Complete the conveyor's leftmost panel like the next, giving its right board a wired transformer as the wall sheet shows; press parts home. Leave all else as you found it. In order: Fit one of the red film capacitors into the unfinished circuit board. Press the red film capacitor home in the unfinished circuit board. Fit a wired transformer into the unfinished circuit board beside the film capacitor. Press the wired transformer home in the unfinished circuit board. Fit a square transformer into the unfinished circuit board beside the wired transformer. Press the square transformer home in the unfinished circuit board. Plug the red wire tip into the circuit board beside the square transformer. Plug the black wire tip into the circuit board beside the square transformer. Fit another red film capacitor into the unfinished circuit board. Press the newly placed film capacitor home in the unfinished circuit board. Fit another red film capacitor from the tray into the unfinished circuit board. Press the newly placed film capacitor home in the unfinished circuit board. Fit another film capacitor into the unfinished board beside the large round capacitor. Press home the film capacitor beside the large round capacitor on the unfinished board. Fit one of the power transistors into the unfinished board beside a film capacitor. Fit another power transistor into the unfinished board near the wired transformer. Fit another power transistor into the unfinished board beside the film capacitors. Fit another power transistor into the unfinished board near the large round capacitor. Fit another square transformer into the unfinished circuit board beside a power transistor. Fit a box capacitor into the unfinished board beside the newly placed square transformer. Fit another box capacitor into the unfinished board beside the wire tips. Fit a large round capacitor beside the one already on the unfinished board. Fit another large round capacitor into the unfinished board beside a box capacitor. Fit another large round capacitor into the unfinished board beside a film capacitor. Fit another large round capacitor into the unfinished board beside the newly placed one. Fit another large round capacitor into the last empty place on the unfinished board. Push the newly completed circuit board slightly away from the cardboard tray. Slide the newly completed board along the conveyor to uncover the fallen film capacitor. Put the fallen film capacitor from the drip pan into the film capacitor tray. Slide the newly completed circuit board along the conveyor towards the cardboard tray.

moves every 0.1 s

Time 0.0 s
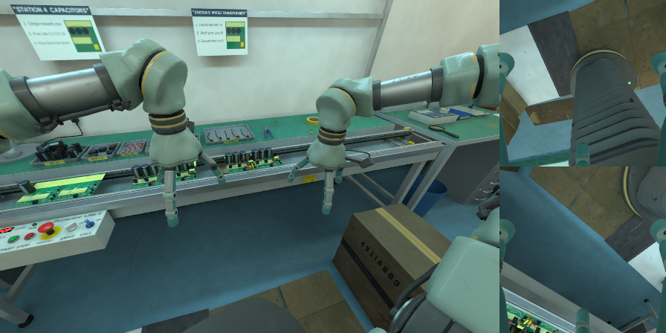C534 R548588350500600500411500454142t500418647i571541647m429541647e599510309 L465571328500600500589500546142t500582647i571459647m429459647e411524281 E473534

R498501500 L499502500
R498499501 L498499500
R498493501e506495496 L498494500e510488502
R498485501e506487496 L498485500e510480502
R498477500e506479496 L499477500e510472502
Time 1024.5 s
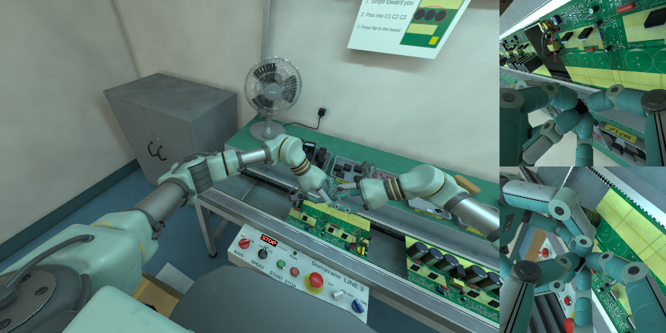C543 R573625343429565526560576474005t500488647i509506646m493506646e635581256 L570627344566570474433571522014t500514631i514494632m485494633e472589331 E522542

Rt500513492i486491490
Rt500513493i489491492m511490492
Rt500513493i490491493
Ri490490493
hold
hold
Ri491490493m510489493
hold
R502501500
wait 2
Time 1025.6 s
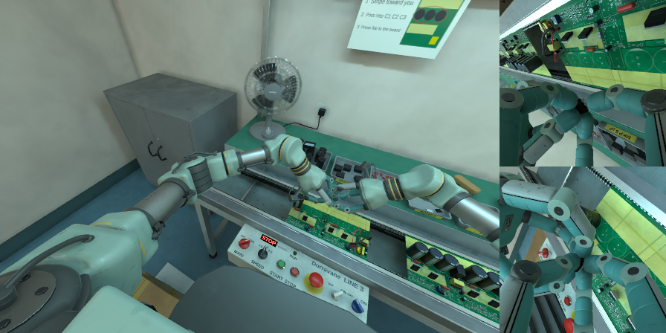C543 R573625343428565526560576474002t500489646i507505645m494505645e635581256 L570627344566570474433571522014t500514631i514493632m485494633e472589331 E522542

R502501500i491489493m509488492
hold
hold
Lt500499499i496501498m504500498
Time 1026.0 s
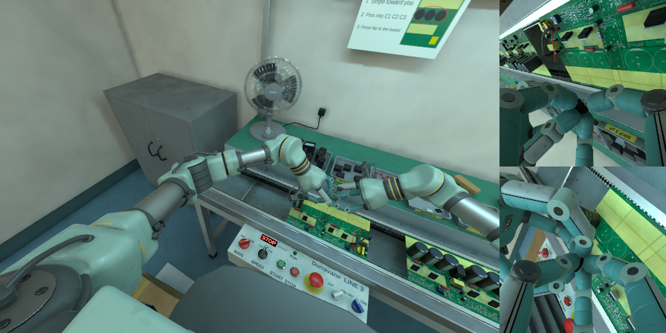C543 R573625344428565526560576474002t500488646i506505645m494504645e635581256 L570627344566570474433571522014t500514631i514493632m485494633e472589331 E522542

Rt500514492i492489493m509489493 Lt500501500i500501500m501500500
Lt500502500i501499500m499499500
Lt500503500i503498500m497498500
Lt500504500i504497500m496498500
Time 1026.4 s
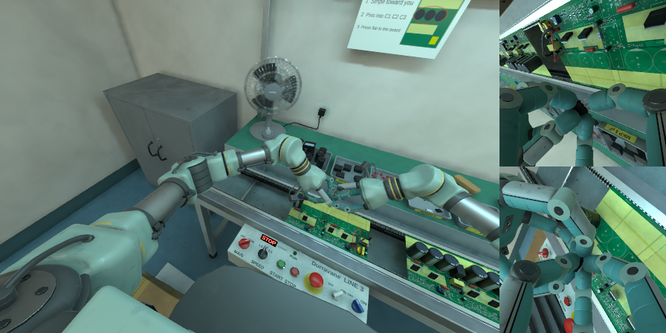C543 R573625344428565526560576474002t500488646i507504645m494504645e635581256 L570627344566571474433571522017t500515631i515493632m484493633e472589331 E522542

Ri493489494m507489493 Lt500506500i505497500m495496500
Lt500506501i504497500
Lm498497500
Lm500497500
hold
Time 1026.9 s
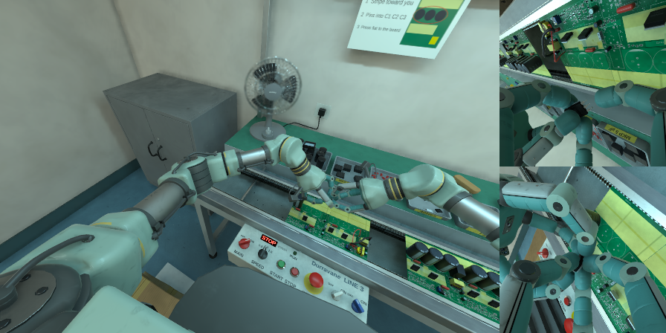C543 R573624344429565526560576474002t500488646i507504645m494504645e635581256 L570627344566571474433571522029t500522632i520489632m479489633e472589331 E522542

Rt500515491i494489494m506489494 L500499499
L498497500m501499500
L495494501t500508500i507495500m493495499
L492492502t500510501i509494501m492495501
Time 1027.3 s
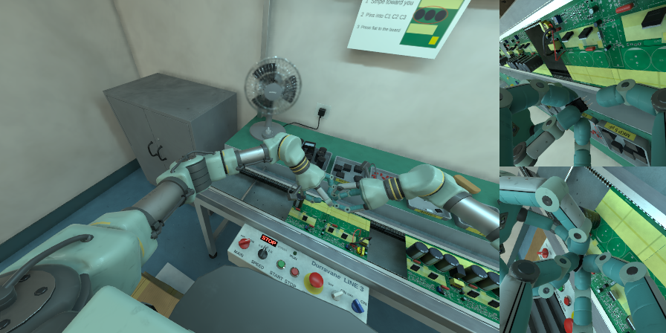C543 R573625344428565526560576474002t500487646i507504645m494504645e635581256 L568626345566571474433571522036t500526633i522487632m477486632e471588331 E522542

L489489503
Rt500516492i495490495m505489495 L488488504t500505501m496498501
L489488503
L492491502
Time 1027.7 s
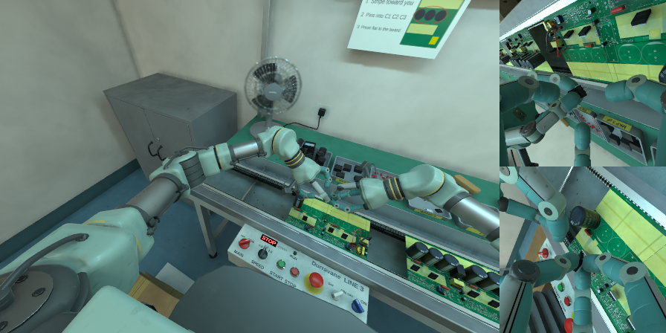C543 R573625344428565526560576474002t500487646i507504645m494504645e635581256 L564621347566571474433571522050t500533634i529483633m472483634e467586332 E522542

L495494501
hold
hold
hold
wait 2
